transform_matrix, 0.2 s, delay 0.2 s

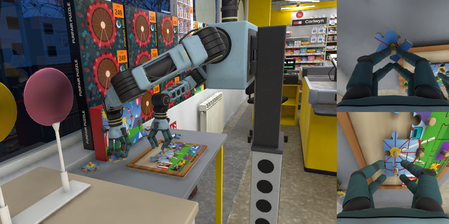R 373 26 66, 0 14 -99, -100 0 0, 32, tips 19 -24 131, 19 24 131, -19 23 131, -19 -23 131. L 483 183 73, -14 2 -99, -11 -99 0, 6, tips 18 13 130, 19 -10 131, -19 -5 129, -19 7 130. Base. Camera -156 1012 518, 42 -87 -25, -90 -42 -5
right matrix: -0.001 -1.000 0.003 0.373 -0.990 0.001 0.140 0.026 -0.140 -0.003 -0.990 0.066; gripper: 0.032; thumb: 0.019 -0.024 0.131; index: 0.019 0.024 0.131; middle: -0.019 0.023 0.131; ring: -0.019 -0.023 0.131
left matrix: 0.984 -0.114 -0.135 0.483 -0.113 -0.993 0.016 0.183 -0.136 -0.001 -0.991 0.073; gripper: 0.006; thumb: 0.018 0.013 0.130; index: 0.019 -0.010 0.131; middle: -0.019 -0.005 0.129; ring: -0.019 0.007 0.130
base: 0.000 0.000 0.000

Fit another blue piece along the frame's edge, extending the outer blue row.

right matrix: -0.003 -1.000 0.001 0.392 -0.990 0.003 0.138 -0.093 -0.138 0.000 -0.990 0.066; thumb: 0.019 -0.025 0.131; middle: -0.019 0.024 0.131; ring: -0.019 -0.024 0.131
left matrix: 0.671 0.736 -0.094 0.456 0.728 -0.677 -0.107 0.092 -0.142 0.003 -0.990 0.074; gripper: 0.000; thumb: 0.018 0.005 0.127; index: 0.019 0.002 0.125; middle: -0.019 0.005 0.125; ring: -0.019 -0.004 0.125
